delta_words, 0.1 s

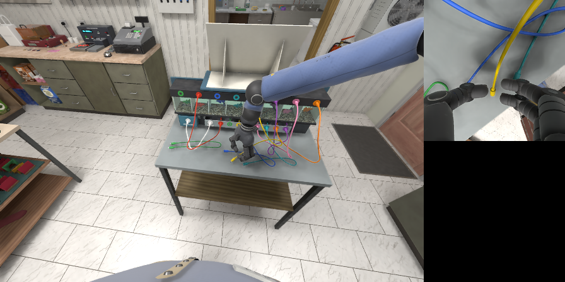R 138 663 522, -9 99 -5, 53 1 -85, 21, tips 0 -23 158, 15 21 160, -15 21 160. Base. Camera 706, 0 73 68, 100 0 0

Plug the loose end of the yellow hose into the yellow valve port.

R left 1 down 2 tipaway 1 tipright 2 open 1t500500500i500500500m500500500 B500500500
